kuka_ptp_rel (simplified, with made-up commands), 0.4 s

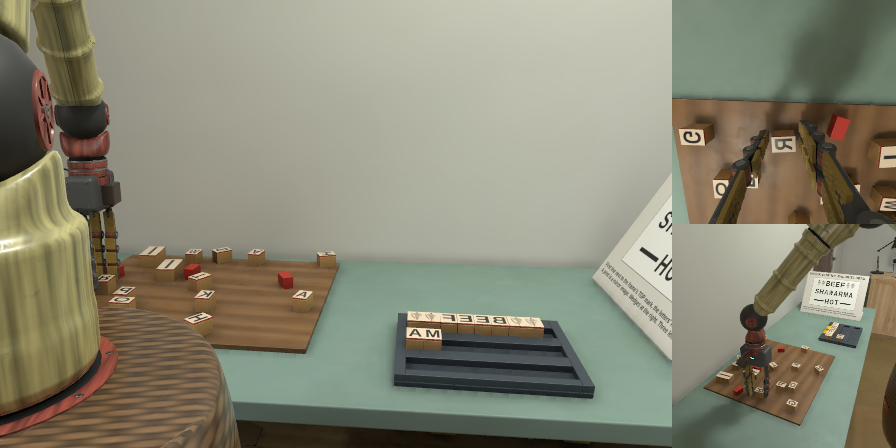R joints -7 33 30 79 0 39 108, 660 77 42, -1 0 -100, 98 -20 -1, 44. Torso joints 231. Base. Camera -392 -195 386, 96 -14 -25, -14 -99 0

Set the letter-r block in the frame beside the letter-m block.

PTP_REL {A1 0.01, A2 0.00, A3 -0.01, A4 0.00, A5 -0.04, A6 0.06, A7 0.02}
GRIP(24.1)
